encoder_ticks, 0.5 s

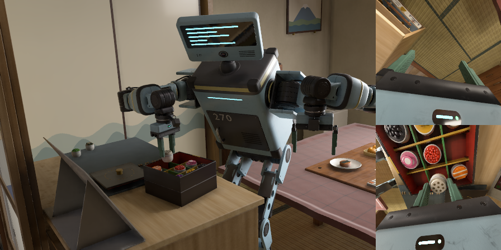R joints 121 22 -81 97 -90 99 -8, 501 -65 145, -1 0 -100, 99 -12 -1, 43. L joints 147 92 -98 125 -81 105 -132, 355 446 188, 0 0 -100, -25 97 0, 110. Torso joints 336. Base. Camera 1525 824 613, -77 -59 -26, -59 80 -6
3421,2300,1130,3155,1028,3176,1956,43,3726,3098,935,3470,1130,3243,550,110,336,0,0,2048

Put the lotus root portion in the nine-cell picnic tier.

3393,2306,1087,3162,995,3127,1955,39,3729,3097,939,3470,1133,3247,551,110,334,0,0,2048
